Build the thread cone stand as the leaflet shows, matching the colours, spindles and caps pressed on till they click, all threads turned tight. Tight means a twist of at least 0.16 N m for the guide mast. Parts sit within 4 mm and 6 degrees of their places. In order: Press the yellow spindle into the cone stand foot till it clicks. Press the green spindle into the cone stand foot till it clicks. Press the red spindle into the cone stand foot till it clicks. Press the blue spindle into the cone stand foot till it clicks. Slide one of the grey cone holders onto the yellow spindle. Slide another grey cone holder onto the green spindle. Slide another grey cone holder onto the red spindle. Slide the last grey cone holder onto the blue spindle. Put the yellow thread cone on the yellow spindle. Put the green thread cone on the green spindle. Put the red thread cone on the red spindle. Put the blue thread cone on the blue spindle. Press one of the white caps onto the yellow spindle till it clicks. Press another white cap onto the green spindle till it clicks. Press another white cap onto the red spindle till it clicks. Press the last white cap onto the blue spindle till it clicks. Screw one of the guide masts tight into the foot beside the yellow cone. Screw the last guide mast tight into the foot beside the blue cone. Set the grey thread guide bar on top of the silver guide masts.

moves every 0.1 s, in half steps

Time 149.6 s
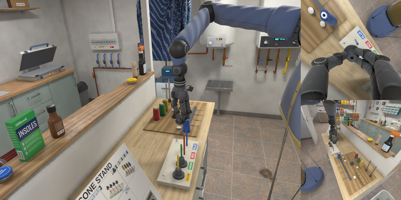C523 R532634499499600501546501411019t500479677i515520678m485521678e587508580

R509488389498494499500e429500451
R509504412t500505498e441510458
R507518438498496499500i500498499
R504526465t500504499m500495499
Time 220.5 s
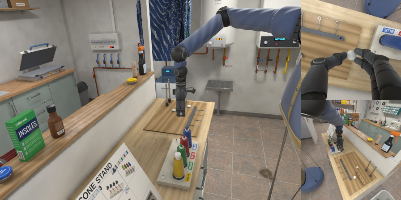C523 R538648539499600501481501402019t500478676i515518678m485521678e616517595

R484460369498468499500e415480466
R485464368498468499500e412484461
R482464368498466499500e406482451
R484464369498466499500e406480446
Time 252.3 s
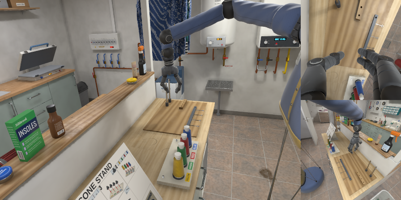C523 R528628589508600501599492487038t500469677i515529678m485530678e623505596

R483484628504462498500e479490491
R483484628504462498500
R484482626504462498500
R485484622506462499500
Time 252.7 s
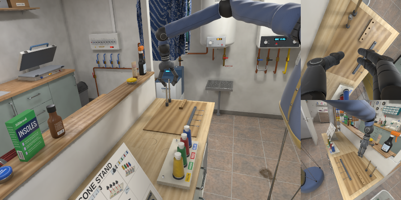C523 R525625617509600504599491515038t500469677i515529678m485530678e619503594

R486486608506468499500
R487488586506474499500
R492490557506482499500
R496490532506488499500
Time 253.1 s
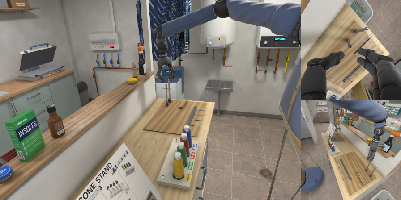C523 R523623637508599507594490533038t500469677i515529678m485530678e613503592

R499494512
hold
R501496496
hold
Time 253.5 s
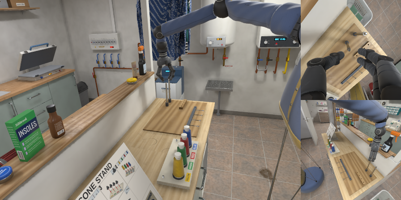C523 R522623639508599509593489535038t500469677i515529678m485530678e612503592

R500498497t500505500i500495500m500495500
R496502495m500494500
R495510494t500505500i500494500m500494500
R496526495t500505500i500494500m500494500
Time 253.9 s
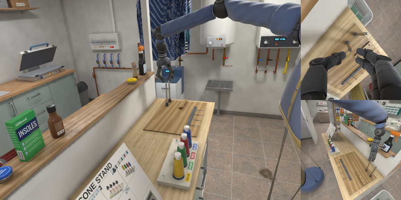C523 R521625639508599509593489535027t500475677i515524678m485524678e611504592

R500542497t500505500i500495500m500494500e476526495
R502554497t500505500i500494500m500494500
R501554496t500505500i500494500m500494500e483546499
R504544495t500505500i500494500m500494500e492554504
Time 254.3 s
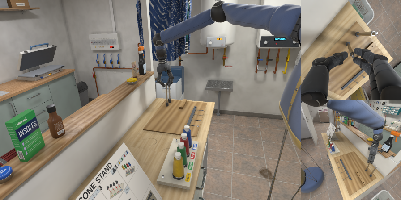C523 R521636639509599509593489535014t500481677i515517678m485517678e608509592

R502530497t500505500i500494500m500494500
R502516497t500505500i500494500m500494500
Rt500505500i500494500m500494500
R501496496t500500499i500499500m500494500
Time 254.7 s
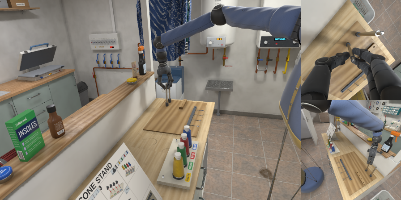C523 R521640639508599509593489535004t500485677i515513679m485510679e609514592

Rt500507497i500493497m500495498
Rt500514493i500488494m500492495
Rt500519491i500484492m500489493
hold
